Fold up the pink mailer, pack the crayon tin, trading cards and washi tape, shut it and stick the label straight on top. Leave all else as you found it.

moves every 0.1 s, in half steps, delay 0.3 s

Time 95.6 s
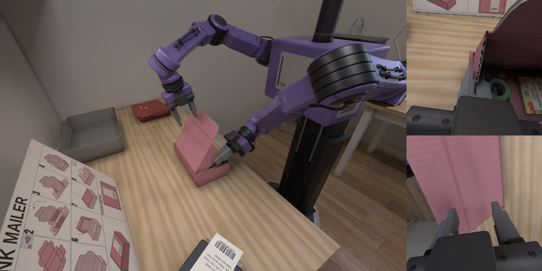C534 R482587398522597512414525456055e511521464 L505617373421549464462506592006e562531334

R529522515
R529522515
R526522512
R522524510
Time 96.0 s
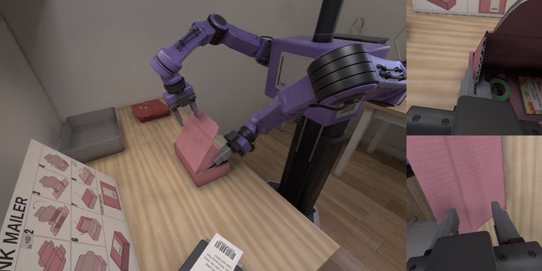C534 R484589399522597512414525456055e511521465 L505617373421549464462506592006e562531335

R518528509
R516530508
R511532506
R507530505
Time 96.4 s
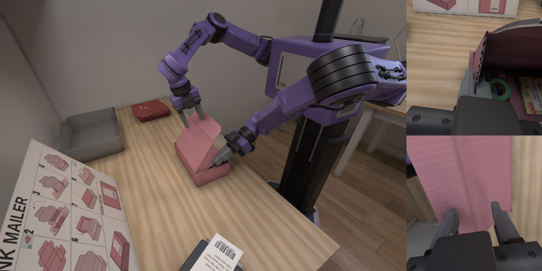C534 R488592401522597512414525456055e511520469 L505617373420549464462506592006e562531335

R503528503
R501528503
R499526502
R499522502499498502494
